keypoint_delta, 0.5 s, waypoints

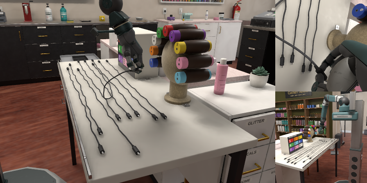R -1 218 737, 18 73 -65, 52 49 70, 1, tips 17 35 106, 18 57 108, 7 46 61. Camera 370, 1 36 93, 100 -2 0

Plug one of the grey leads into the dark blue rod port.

R483512574536497509520496505t501510495i502489493m500499501
